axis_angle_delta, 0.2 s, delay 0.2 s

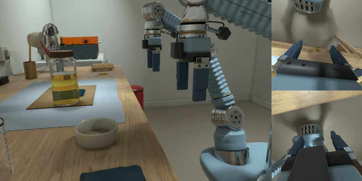R 424 -203 91, 0 0 -100, 0 -100 0, 94. L 424 203 91, 0 0 -100, 0 100 0, 94. Camera 620 673 221, -13 -96 -25, -99 14 -2

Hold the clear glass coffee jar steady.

right position: 0.0 0.0 4.2
left position: 0.1 0.0 4.2; rotation: 0.43 -0.56 -0.71 0.1
